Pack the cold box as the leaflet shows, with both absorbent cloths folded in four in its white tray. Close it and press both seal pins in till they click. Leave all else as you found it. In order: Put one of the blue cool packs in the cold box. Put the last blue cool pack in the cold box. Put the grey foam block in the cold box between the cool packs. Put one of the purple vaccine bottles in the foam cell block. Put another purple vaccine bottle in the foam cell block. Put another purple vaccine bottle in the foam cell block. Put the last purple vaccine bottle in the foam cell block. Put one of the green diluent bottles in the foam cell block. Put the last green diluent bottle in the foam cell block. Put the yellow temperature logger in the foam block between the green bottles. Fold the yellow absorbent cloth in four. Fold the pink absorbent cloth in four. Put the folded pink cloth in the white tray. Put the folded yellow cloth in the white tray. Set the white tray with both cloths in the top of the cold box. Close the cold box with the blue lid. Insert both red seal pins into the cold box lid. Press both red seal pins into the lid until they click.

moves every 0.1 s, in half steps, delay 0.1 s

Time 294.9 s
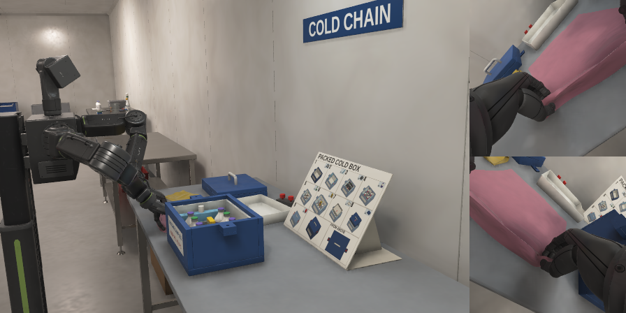C511 R429645642502600501595498530005t514535601i517550604m503554604r490552602l477554592e405565567 L415645688501600500404502471004t514466601i517451603m503446604r489449602l477447592e385557742

Rt500501500i500499500 Lt500500501i500501500m500501500r500502500l500502500
Rt500497502i500500501r500498500l500498500 Lt500503502i500500501m500500501r500502500l500502500
Rt500496502r500498500l500498500 Lt500504502i500499501
Rt499495502i500501501m500500501r500498500 Lt499504502r500502500l500502500
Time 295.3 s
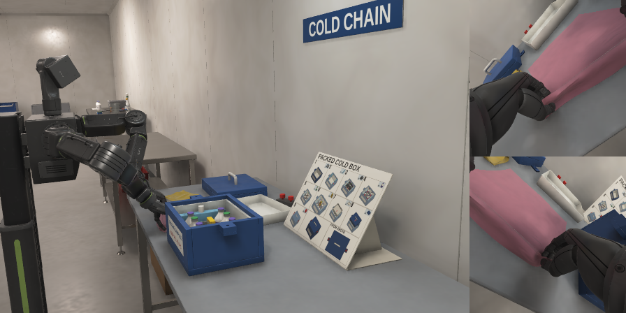C511 R429645642502600501595498530003t514535602i517549604m503552604r490550602l476551592e405565567 L415645688501600500404502471004t514467602i517452604m503448604r489451602l477450592e385557742

Rt500498501m500499500r500498500l500498500 Lt500501500i500500501m500501500r500502500l500502500
Rt500503499i500498499m500498500r500498500 Lt500496499i500503499m500502500
Rt500506498i500496499m500497499l500498500 Lt500494498i500504499m500503500
Lt500494498i500504499r500501500l500501500
Rr500499500
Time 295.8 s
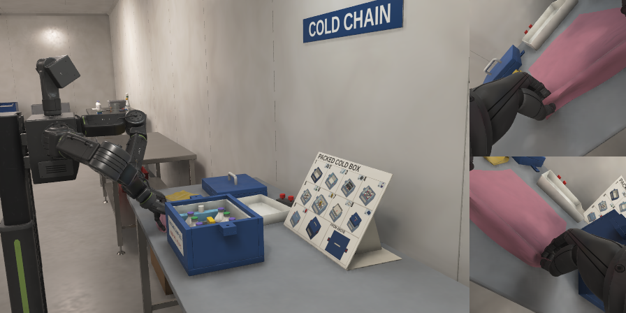C511 R429645642502600501595498530001t513535602i518548604m503549604r490547602l476548592e405565567 L415645688502600500404502470002t513466602i517453604m503450604r489454602l477452592e385557742

Lm500502500r500501500l500501500
Rt500504499m500499500r500499500 Lt500494499i500504499r500501500l500501500
Ri500497499 Lt500494498
Rl501499500 Lm500502499r500501500l500501500
Rt501505499m500499500r500499500 Lt500493497i500505498m500503499r500502500l500502500
Ri500496499 Lt500493498
hold
Rt500505498m500498500r500499500l500499500
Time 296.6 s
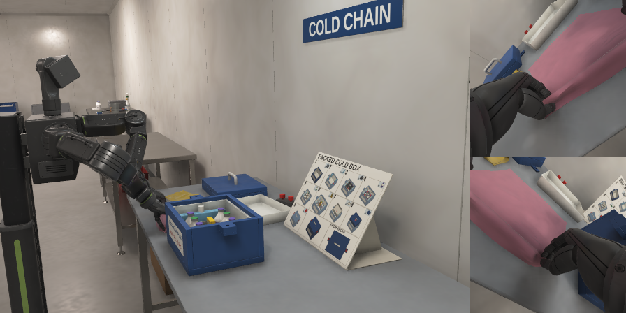C511 R429645642502600501595498530000t514536602i518548605m503548604r490546602l477547592e405565567 L415645688502600500404502470000t513466603i518454605m503452604r489456603l476455592e385557742

Ri499495499
Rr500498500l500499500
Rt500506498l500499500
Ri500495498
Rm500498499 L498502500
Rl500499500
R498500500
R500494500 L500496502
R500488502 L500488502
R504478503 L502478502
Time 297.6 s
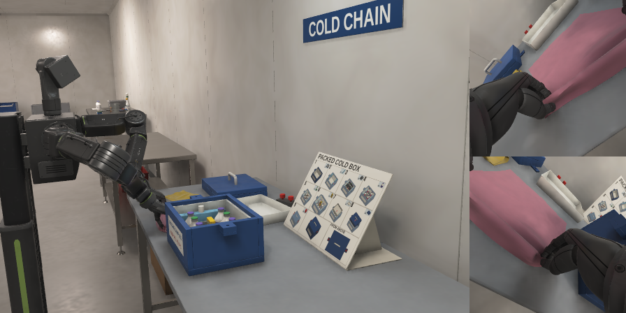C511 R429644642502600501595498530000t513536603i518548605m503547604r490544603l477545592e405565567 L414644688501600500404502470000t514465603i518453605m503452604r489457602l476455592e385557742

R503466505 L504466503
R509454506 L509454506e495466505
R515442509 L517442507e492452509
R522432510 L524432511
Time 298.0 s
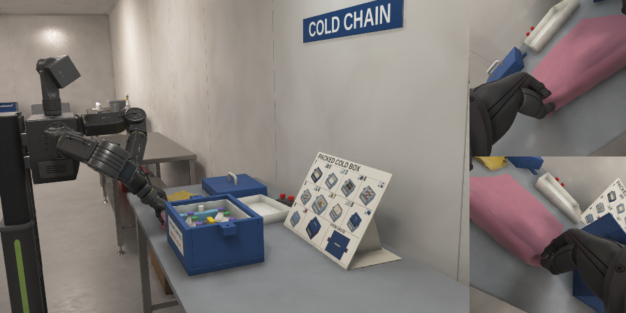C511 R430640642502600500595498530000t513536603i518548605m503547604r490544603l477545592e404564566 L416640688501600500404502470000t513465603i518453605m503452604r489457602l476455592e385553743

R528426511 L528424511
R530422514 L530422512
R530420514 L530422514
R530420514 L530420514e483448513
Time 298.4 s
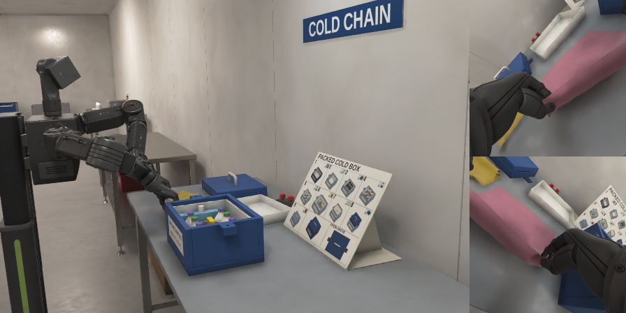C511 R435628644502600501595498530000t513536603i518548605m503547604r490544603l477545592e403560565 L420628690501600500404501470000t513465603i518453605m503452604r489457602l476455592e383544746

R528418511 L528420513e482444511
R526418511 L526418511e482448509
R522416510 L523418508
R521416510 L521416510
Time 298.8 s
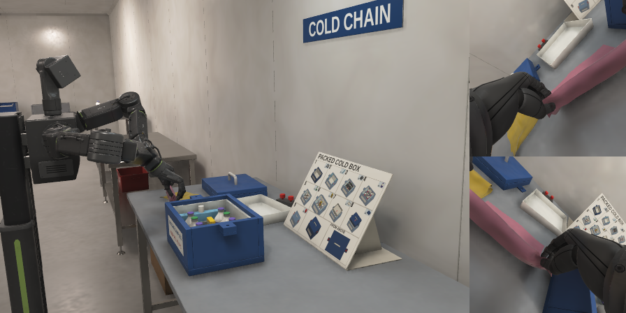C511 R440615645501600500595498530000t513536603i518548605m503547604r490543603l477545592e404554565 L425615692501600500404501470000t513465603i518453605m503452604r489457602l476455592e380536748

R519416510 L519416510
R519416510 L519414510
R519418510 L519418508
R517430507 L515430507e484468499
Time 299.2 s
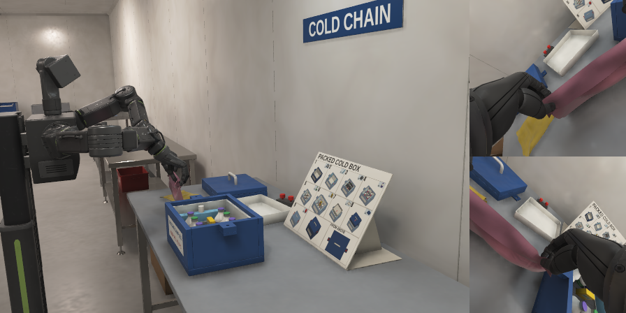C511 R444601647501600501595498530000t513536603i518548605m503547604r490543603l477545592e404550565 L429601693501600500405501470000t513465603i518453605m503452604r489457602l476455592e376529750

R513444505 L513444507
R506466503 L505466505
R502482502 L502482502
hold
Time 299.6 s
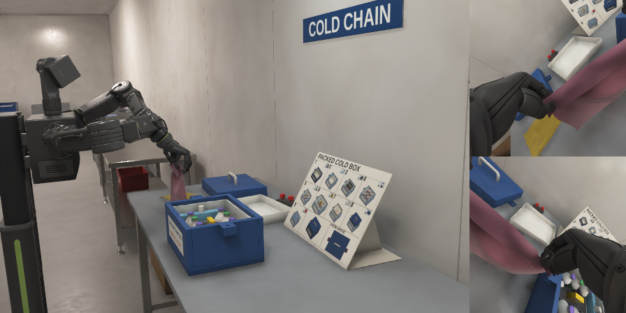C511 R446591648501600501595498530000t513536603i518548605m503547604r490543603l477545592e404547566 L432591694501600500404501470000t513465603i518453605m503452604r489457602l476455592e373524751

hold
hold
hold
hold
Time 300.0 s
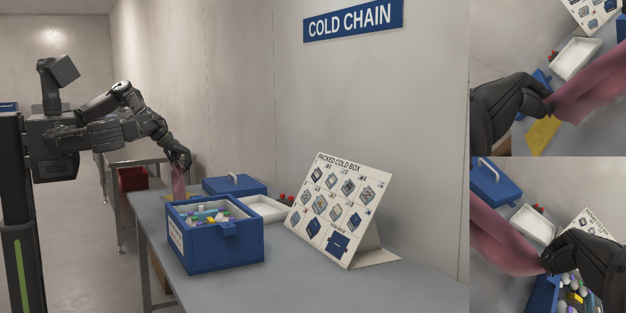C511 R447591648501600501595498530000t513536603i518548605m503547604r490543603l477545592e404547567 L432591694501600500404501470000t513465603i518453605m503452604r489457602l476455592e373524751

hold
hold
hold
hold
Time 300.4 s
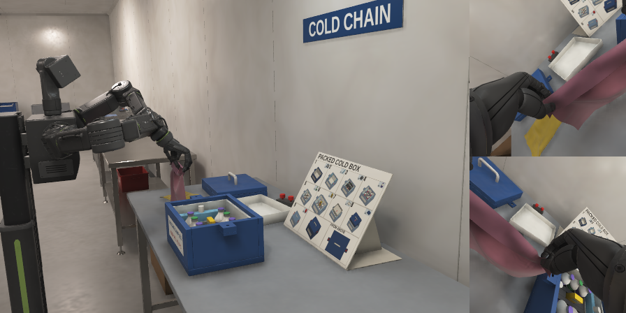C511 R447591648502600501595498530000t513536603i518548605m503547604r490543603l477545592e404547567 L432591694501600500404501470000t513465603i518453605m503452604r489457602l476455592e373524751

hold
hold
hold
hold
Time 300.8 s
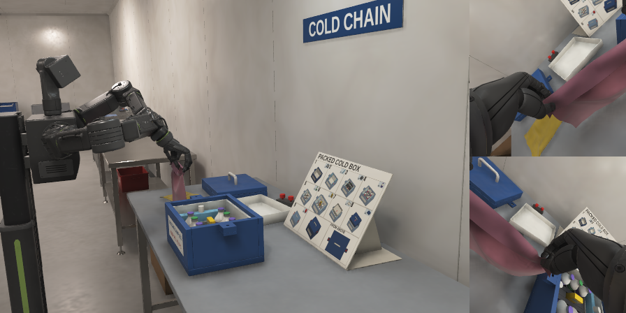C511 R447591648502600501595498530000t513536603i518548605m503547604r490543603l477545592e404547567 L432591694501600500404501470000t513465603i518453605m503452604r489457602l476455592e373524751

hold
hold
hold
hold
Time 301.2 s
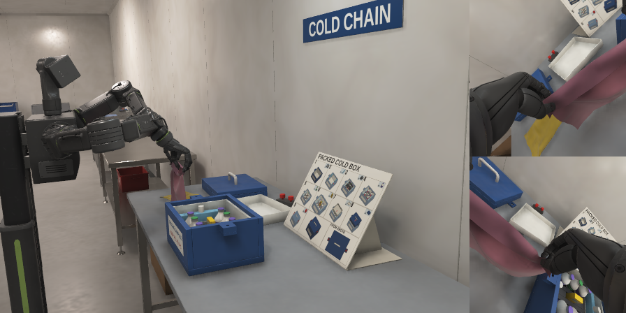C511 R447591648502600501595498530000t513536603i518548605m503547604r490543603l477545592e404547567 L432591694501600500404501470000t513465603i518453605m503452604r489457602l476455592e373524751

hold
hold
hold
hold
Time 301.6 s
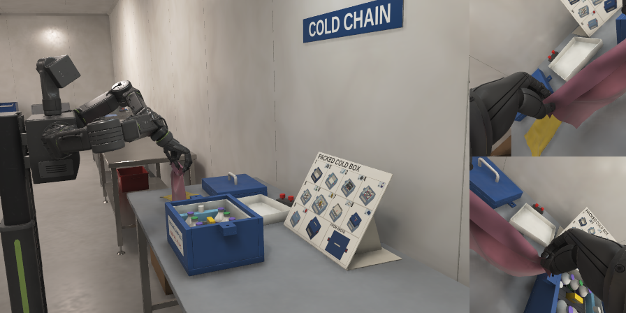C511 R447591648502600501595498530000t513536603i518548605m503547604r490543603l477545592e404547567 L432591694501600500404501470000t513465603i518453605m503452604r489457602l476455592e373524751

R498486502 L500496502
R500474502e500486502 L499492504
R502464502e500484502 L501488504
R502462502e500484502 L501488504
R502462502e500484502 L501488504
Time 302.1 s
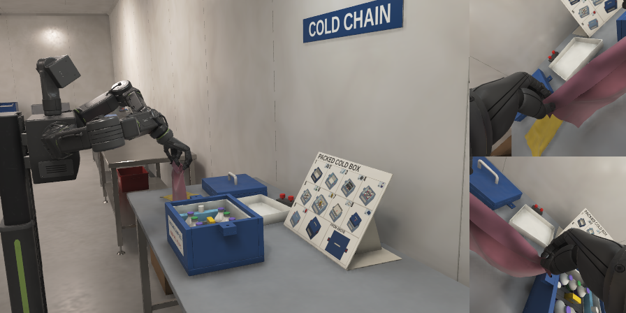C511 R447588648502600501595498530000t513536603i518548605m503547604r490543603l477545592e404545567 L432590694501600500404501470000t513465603i518453605m503452604r489457602l476455592e373524751

R502464500 L501488504
R500474500
hold
hold
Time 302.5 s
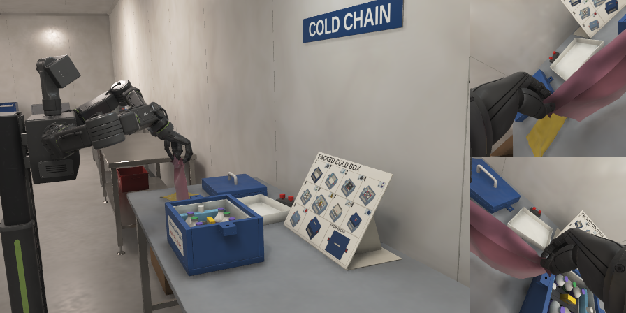C511 R448582648502600501595498530000t513536603i518548605m503547604r490543603l477545592e404543567 L433588695501600500404501470000t513465603i518453605m503452604r489457602l476455592e372523751

L498498502
R498498502
hold
hold
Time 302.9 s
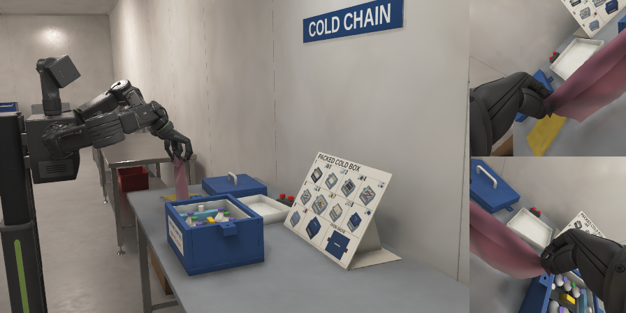C511 R448582648502600501595498530000t513536603i518548605m503547604r490543603l477545592e404543567 L433588695501600500404501470000t513465603i518453605m503452604r489457602l476455592e372523751

hold
hold
hold
hold
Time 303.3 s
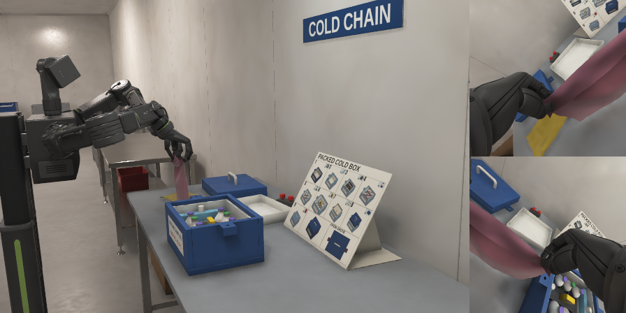C511 R448581648502600501595498530000t513536603i518548605m503547604r490543603l477545592e404543567 L433588695501600500404501470000t513465603i518453605m503452604r489457602l476455592e372523751

R493504497 L491504496
R485510491 L485510491
R475520483 L475520483
R468526478 L468528478
R464530475 L464532475
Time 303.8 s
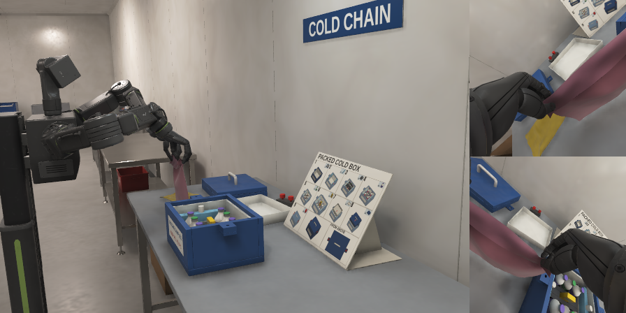C511 R446583647502600501595498530000t513536603i518548605m503547604r490543603l477545592e403544566 L432590694501600500404501470000t513465603i518453605m503452604r489457602l476455592e373523751

R468532478 L468532478e509494475
R482530486 L482532486
R501530496 L501528496
R521526508 L521526508500498500500
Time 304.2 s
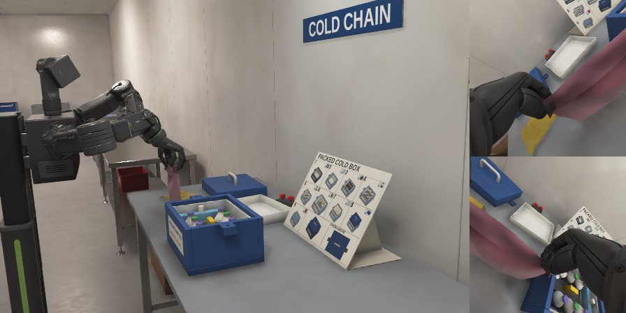C511 R441589643502600501595498530000t513536603i518548605m503547604r490543603l477545592e399547562 L427595690502600501404502470000t513465603i518453605m503452604r489457602l476455592e374523748

R535526517 L535526517
R543524522 L543526522
R547524523 L547524523
R547522523 L547522523
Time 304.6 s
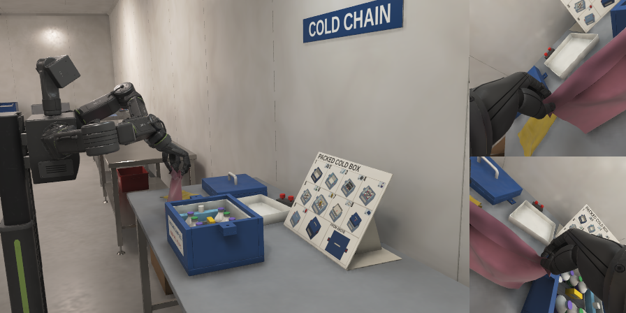C511 R447593644501600500595499530000t513536603i518548605m503547604r490543603l477545592e402548564 L432600692501600501405501470000t513465603i518453605m503452604r489457602l476455592e376527747

R549522523 L548522525e511524498
R550522524e530494534 L550522526e511522496
R550522526 L552522526
R550522526 L550522524
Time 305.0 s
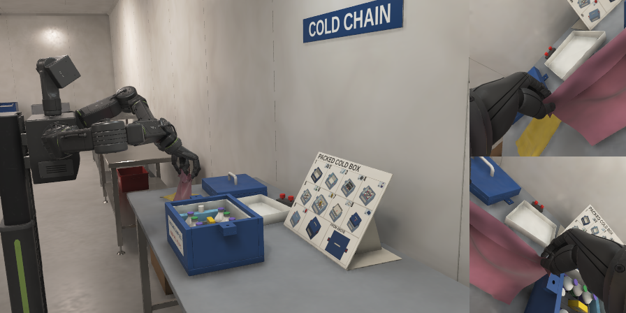C511 R455597648501600500595499530000t513536603i518548605m503547604r490543603l477545592e407548569 L440604695501600501405501470000t513465603i518453605m503452604r489457602l476455592e378531747

R549524523 L549526523
R549528521 L549528521
R547530519 L547532521
R547532519 L547534519
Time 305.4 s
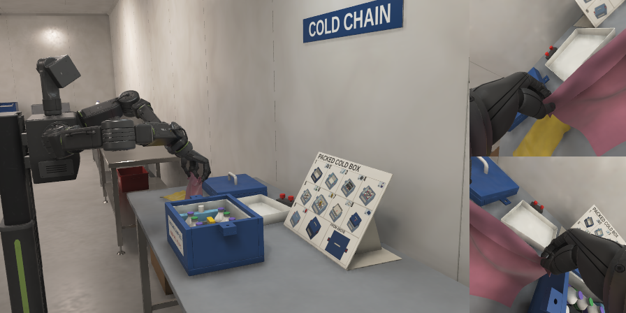C511 R464602652501600500595499530000t513536603i518548605m503547604r490543603l477545592e411548575 L449608699501600501405501470000t513465603i518453605m503452604r489457602l476455592e380536746

R545532519 L543534518
R538528515 L538530515
R528522511 L528522511
R517512507 L515512507
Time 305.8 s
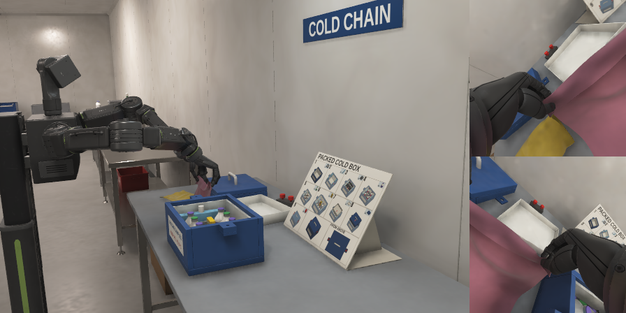C511 R473608655501600500595499530000t513536603i518548605m503547604r490543603l477545592e416550581 L458615702501600501405501470000t513465603i518453605m503452604r489457602l476455592e383543744

L505504505
hold
hold
hold
